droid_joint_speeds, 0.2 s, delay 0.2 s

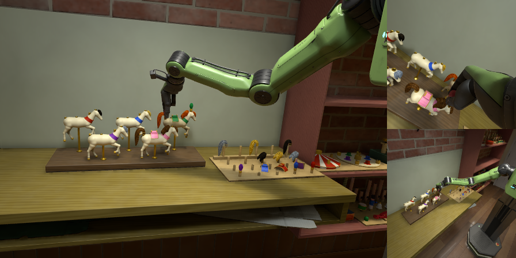R joints 28 41 74 -88 62, 529 -575 204, 0 -6 -100, 21 -98 6, 0, tips 15 37 124, 16 58 125, 7 45 63, -10 42 56. Torso joints 811. Base. Camera 484 450 412, -6 -97 -25, -100 4 7

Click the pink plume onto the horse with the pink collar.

[0.00, 0.00, 0.00, 0.00, 0.00, 1.00, 0.000, 0.000, 0.000, 0.000, 0.000, 0.000, 0.000, 0.000, 0.000, 0.000, 0.000, 0.000, 0.000, -0.002, 0.000, 0.00]
